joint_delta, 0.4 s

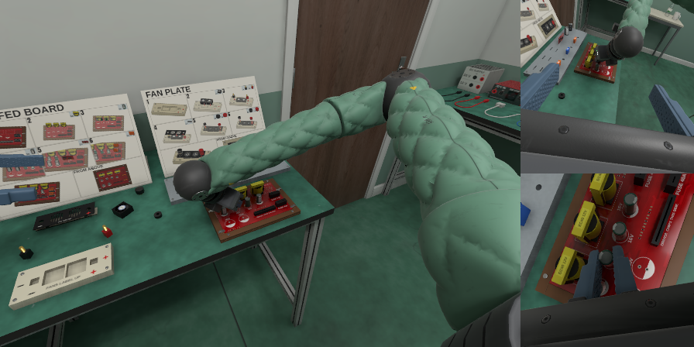R joints 95 42 -110 126 -120 106 143, 654 -213 48, 32 -53 -78, -85 -52 0, 15. L joints 44 58 -31 124 123 -54 143, 634 163 279, 6 -96 -27, -100 -7 4, 110. Torso joints 612. Base. Camera 140 -37 546, 72 -36 -59, -45 -90 1

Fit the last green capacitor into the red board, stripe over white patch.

R502495495495510502518485 L502500500500500500502500 T499 B500500500
